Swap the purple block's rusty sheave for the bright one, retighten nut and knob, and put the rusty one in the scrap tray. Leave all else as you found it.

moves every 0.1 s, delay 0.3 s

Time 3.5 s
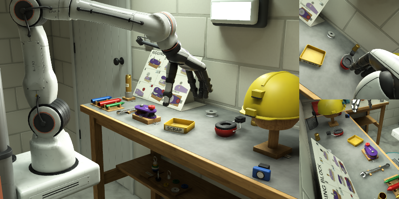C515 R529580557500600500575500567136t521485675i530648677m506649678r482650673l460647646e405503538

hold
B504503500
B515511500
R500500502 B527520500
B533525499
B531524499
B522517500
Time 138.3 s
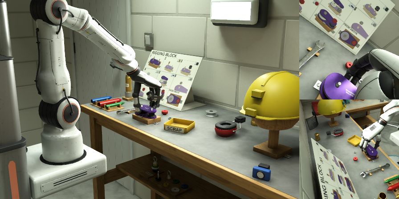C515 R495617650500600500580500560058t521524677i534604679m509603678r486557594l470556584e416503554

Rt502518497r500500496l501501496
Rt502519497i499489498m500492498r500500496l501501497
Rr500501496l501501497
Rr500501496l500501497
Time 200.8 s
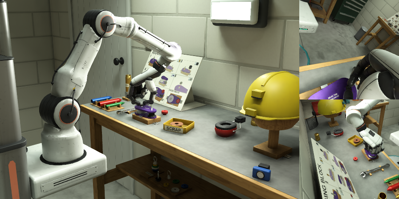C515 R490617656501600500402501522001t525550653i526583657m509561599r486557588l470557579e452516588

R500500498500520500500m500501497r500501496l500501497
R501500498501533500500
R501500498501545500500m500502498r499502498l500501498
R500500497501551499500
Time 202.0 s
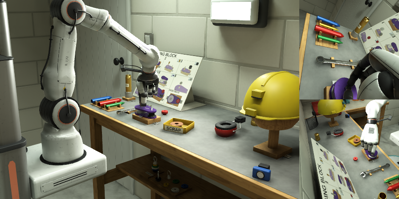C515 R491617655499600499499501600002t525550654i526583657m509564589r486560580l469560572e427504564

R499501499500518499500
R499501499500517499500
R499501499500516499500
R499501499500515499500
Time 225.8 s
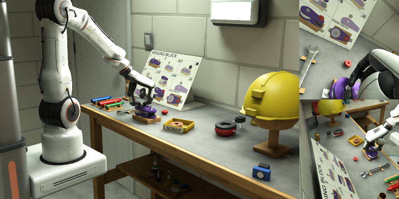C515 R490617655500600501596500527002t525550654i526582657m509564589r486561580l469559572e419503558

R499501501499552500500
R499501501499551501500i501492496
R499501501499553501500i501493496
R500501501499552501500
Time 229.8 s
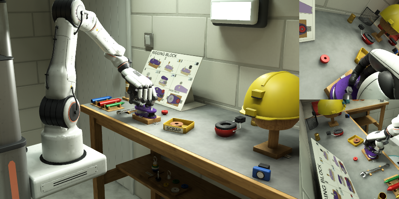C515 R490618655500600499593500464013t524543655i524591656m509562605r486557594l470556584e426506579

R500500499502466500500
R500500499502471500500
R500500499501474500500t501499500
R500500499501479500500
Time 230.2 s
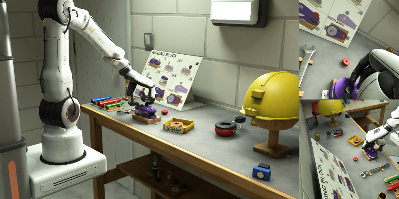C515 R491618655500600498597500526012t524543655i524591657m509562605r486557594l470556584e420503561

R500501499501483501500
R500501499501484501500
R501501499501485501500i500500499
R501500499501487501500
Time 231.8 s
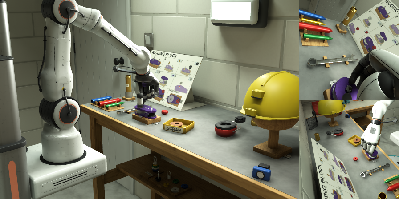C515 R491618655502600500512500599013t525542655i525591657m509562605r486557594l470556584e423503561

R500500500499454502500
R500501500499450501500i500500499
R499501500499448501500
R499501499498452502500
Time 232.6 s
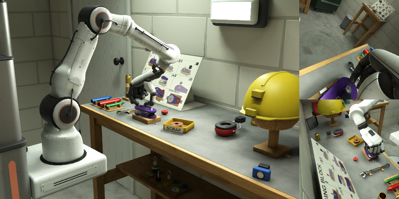C515 R490618656501600502407500537014t525542655i525591656m509562605r486557594l470556584e449513583

Ri501494500
R500500499t500501500i500496500
Rt500502500i500500499
Rt500503500
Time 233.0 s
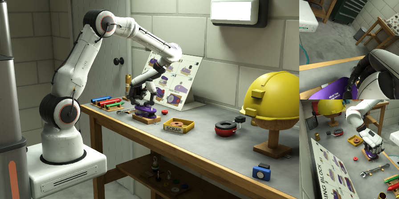C515 R490618656500600501402500522005t524547655i525584657m509562605r486557594l470556584e453516588

Rt500500499i500498499
Rt501502498i501494498m500500498r500500498l501500498
Rt501505497i501491497m500499495r500500496l501500496
Rt501507497i502490496r500500496
Rm500500495r500500496l501501496
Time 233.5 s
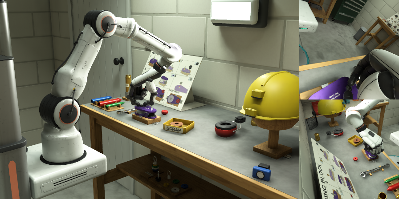C515 R490618656500600500403500522003t524549655i525585657m509562605r486557594l470556584e453517588

Rt501507498m500500495r500500496l501501496
Rm500500496r499500496
Rm500500496r499501496l500501497
Rm500500496r500501496l500501497
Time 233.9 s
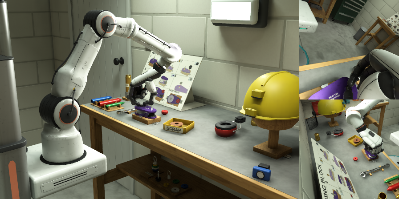C515 R490618656500600500403500522001t525550653i526582657m509561600r486557589l470556580e453517588

R500500498500508500500m500500496r500501496l500501497
R500500498500519499500m500501496r500501497l500501497
R501500498500533499500
R501500497500544500500m500502498r499502498l500501499
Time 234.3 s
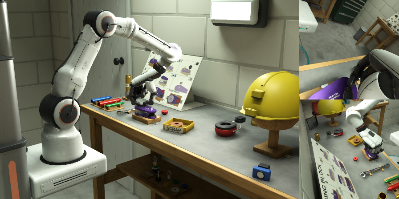C515 R490618656500600500403500522000t525550654i526583657m509562594r486557584l470558576e453517588

R501500497501550500500
R500500497502551499500
R500500497502548498500r500502499
R499500497501545498500
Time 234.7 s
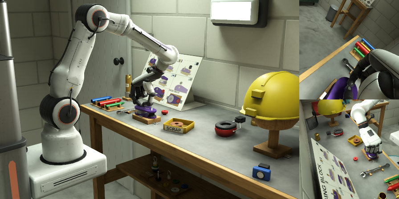C515 R491618656500600498429501570002t525550654i526582657m509563589r486559580l469559573e447511580

R499500497501540498500
R499500498501533498500
R499500498501528499500
R499501498500526499500
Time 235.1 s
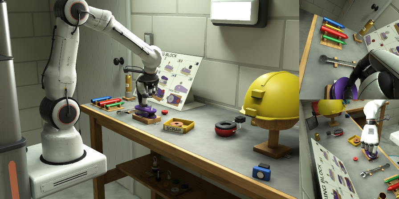C515 R491618656499600499491501600002t525550654i526582657m509564589r486561579l469559573e431504567

R499501498500522498500
R499501498500518498500
R499501499500517499500
R499501499500516499500
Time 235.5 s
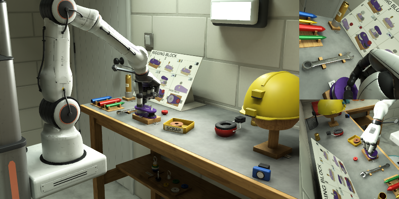C515 R491618655499600499529501596002t525550654i526582657m509564589r486561579l469559573e422503560

R499501499500514499500
R499501499500513500500
R499501499499514500500
R499501499499514499500
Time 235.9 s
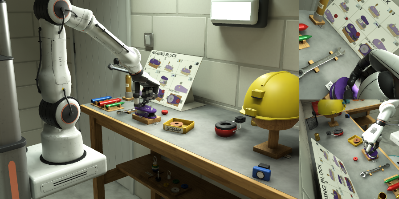C515 R491618655500600500555500584002t525550654i526582657m509564589r486561579l469559573e418503557

R499501499500514499500
R499501499500515500500
R499501499499517500500
R499501499499520499500
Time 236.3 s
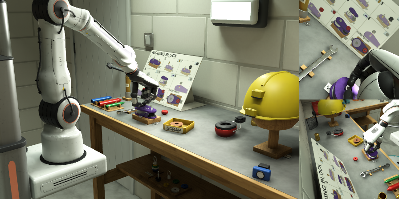C515 R491618655500600500571500570002t525550654i526582657m509564589r486561579l469559573e417503556

R499501499499524499500
R500500499500526499500
R499500499499534499500
R499500500499543500500
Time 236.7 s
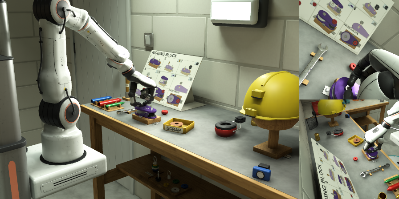C515 R490618655500600500587500548002t525550654i526582657m509564589r486561579l469559573e418503556

R499501500499549500500
R499501500499549500500
R499501501499550500500
R500501501499551501500
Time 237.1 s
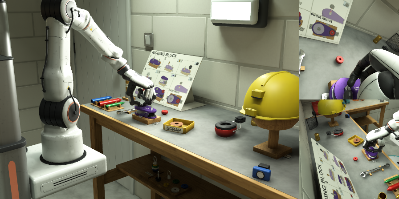C515 R490618655500600501600500494002t524549654i526582657m509564589r486561579l469559573e421503565

R500501501499551501500
R500501501499550501500
R500501502499547501500
R501501501499543501500t502507497i501493496
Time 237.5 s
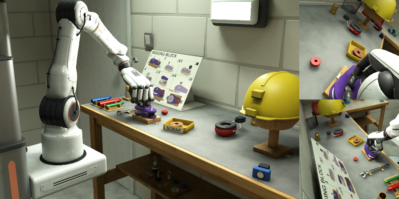C515 R489618655501600501568500426002t524549654i526581657m509564589r486561579l469559573e428508585

R501501501500537501500
R501501501500530501500
R502501500500526501500i501491495
R502501500500526501500
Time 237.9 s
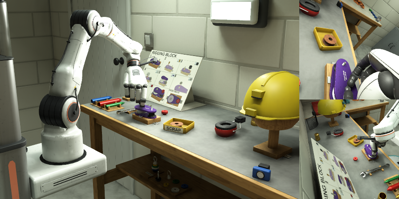C515 R489618655501600500506500400002t524550654i526582657m509564589r486561579l469559573e438517600

R501501500501525501500
R501501500501525500500
R501501500501522500500i502491496
R501501500500516501500
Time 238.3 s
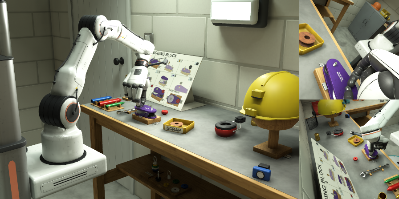C515 R489618655501600499471500404002t524550654i526582657m509564589r486561579l469559573e445522604

R501501500500510501500
hold
R501501499
hold
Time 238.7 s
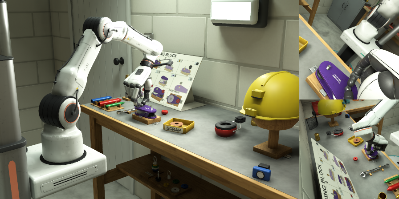C515 R489618656501600499443500418002t524550654i526582657m509564589r486561579l469559573e449523604

Ri501492496
Rt501503499i500496498
Rt500499500i500501500
hold
Rt500497500i500502500
Rt500497500i500502500
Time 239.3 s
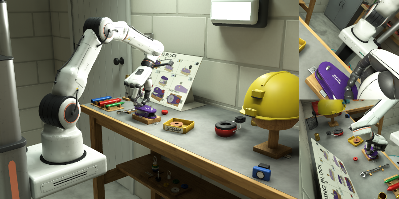C515 R489618656500600500440500420002t523550653i526583657m509564589r486561579l469559573e450524604

R500499499t500496500i499504500
Rt501495501i499508501m500498507r500498506l501497504
Ri499508500m500499508r500498505l500498504
Rt501497501i499507500m500500509r500497509l501498508
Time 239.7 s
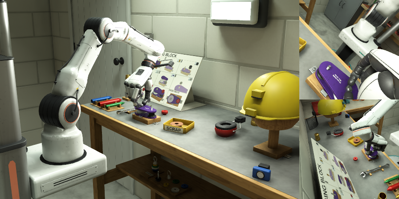C515 R490618656500600499440500420006t523547653i526585656m509564589r486561579l469559573e450524604

Ri499504500m500500508
Rm500499507r500499506l500500504
Ri499500501l500500502
R500493499m500500502r500500503l500500502
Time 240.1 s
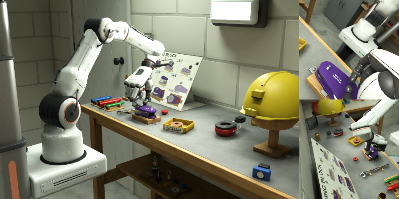C515 R490618656500600500440500420014t524543654i525593656m509563598r486558586l469557578e450524604

R500485499i500499501
R500476499i500497500m500500501r500500502l501499502
R500470498
R499476499
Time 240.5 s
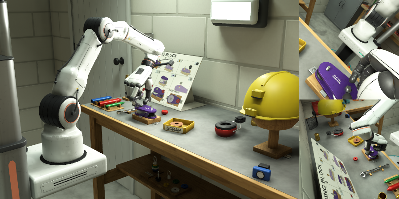C515 R490617656500600500440500420015t524542655i524595657m509561604r486557592l469556583e450524604

hold
R500500499i500499499
R500500498500500500500
hold
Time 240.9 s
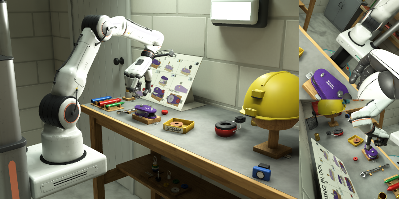C515 R489606656500600500440500420014t524542655i524593657m509561605r486557594l470555585e448521601

hold
R500500499t500498503i500503505m500500503
Rt500487514i498517516m499499519
Rt499466522i503537522m497521551
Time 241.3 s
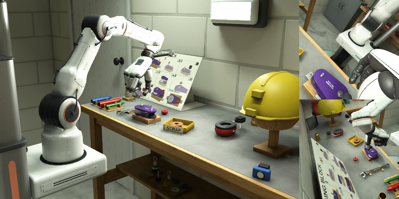C515 R489606656500600500440500420014t524542655i524592656m509561605r486557594l470555585e448521601

Rt498453516i504547513m499566565
Rt499460505i507531503m501583546
Rt498478498i508514498m503555516
Rt499491498i506505499m502527501
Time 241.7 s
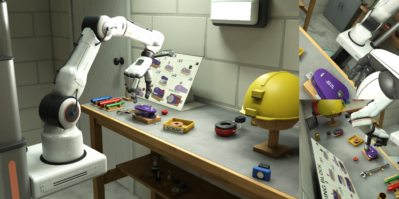C515 R490607656500600500440500420060t524516675i525624679m507572647r486557594l470555585e448522602

hold
hold
R499499501500497500500t500501501i500497501m500500499
R498499504500493500500t500506502i500491501m500493500
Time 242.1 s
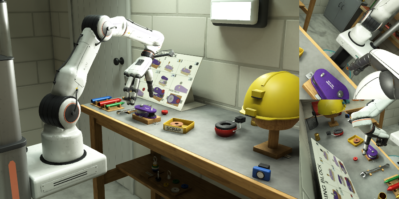C515 R490607656500600500440500420136t522485675i534647677m509646678r486557594l470555585e448522601

R497499507500490500500t500512502i500486501m500489500
R498499508500487500500t500514501i500489500m500488500
R497499509500486500500i500490500m500489500
R496499510500486500500i500490500m500488500
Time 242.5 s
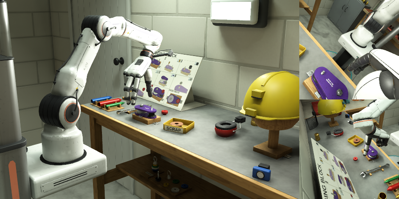C515 R489607657500600500446500416133t522488676i534640679m509644678r486557594l470555585e448522602

R497500510500486499500i500490500m500488500
R497500510500485499500t499502498i500490500m500488500
R497499510500485500500t499508500i500490500m500488500
R497498510501486500500t500512500i500489500m500488500
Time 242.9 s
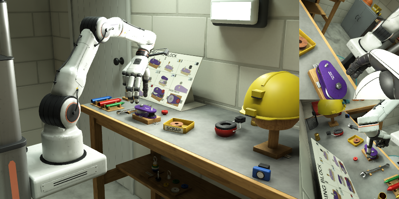C515 R488606662500600500464500407104t522501678i534626678m509628678r486557594l470555585e446523606

R497499510501486500500t500512500i500489500m500488500
R497499509500486499500t500511500i500488500m500488500
R496499509500486499500t500511500i500487500m500488500
R497499510501486500500t500511500i500493500m500495500
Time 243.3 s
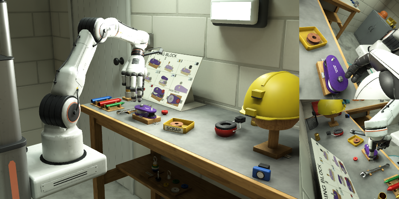C515 R486607667500600500486500401080t521510677i534612678m509612678r486557594l470555585e443524608

R497499510501485500500t500511500i500495500m500495500
R497499509500485500500t500511500
R496499509500486500500t500501500m500498500
R497499510501486499500t501506499i500496499m500496499r500500498l500500498
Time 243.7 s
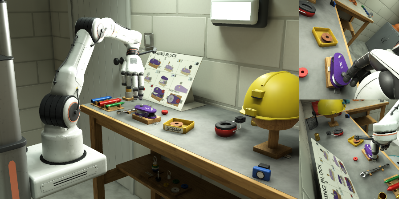C515 R485607672500600500507500400054t521525677i534599679m509600678r486557594l470555585e440524610

R497499510501486499500t500504500i500500499m500500499r499500500l501500500
R496498509500486500500t500506499i500498499m500498499r500500499l501500500
R497499509500486500500t500510498i499496499m500496499r500501497l500501497
R497500510501486500500t500501500i500501501m500501501r500500501l500500501
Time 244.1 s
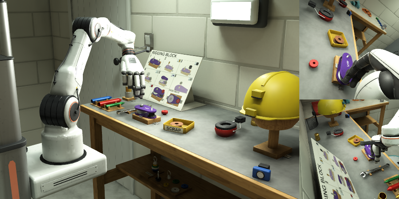C515 R484607677500600500529500404042t522532676i534595678m509596678r486557593l470555584e436524610

R497503509501486500500i500503501
R497506509501486500500r500500502
R497511507501489499500
R498515505501492499500
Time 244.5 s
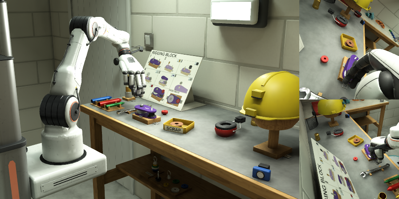C515 R482607681500600499549500413035t522539676i533595678m509595678r486557593l470556584e434523610

R499518502
R500518499500499500500
R500516498
R500511499
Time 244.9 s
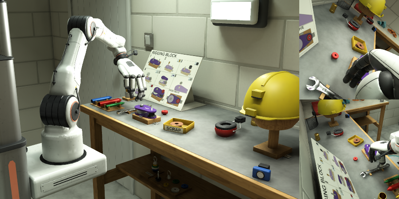C515 R481613685500600500562499421039t521536676i533597678m509597678r486557594l470555585e431523610

R500504499501500500500
hold
hold
hold
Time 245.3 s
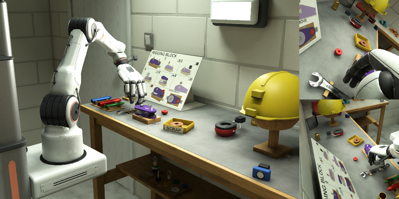C515 R481619685500600499562499422039t521536676i533597678m509597678r486557594l470555585e432524612

hold
hold
R500499498
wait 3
R499509497
R499519497500499500500
R500520498
